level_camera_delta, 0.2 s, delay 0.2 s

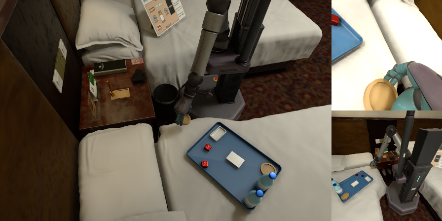R 92 948 646, 0 100 -2, -57 -2 -82, 69, tips 15 5 124, 24 88 125, 6 88 125, -10 42 56, -22 41 51. Base. Camera 1546, -1 80 59, 100 1 0

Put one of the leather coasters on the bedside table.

R403496571501527500485t500512500i499494500m500494500r500500500l501499501
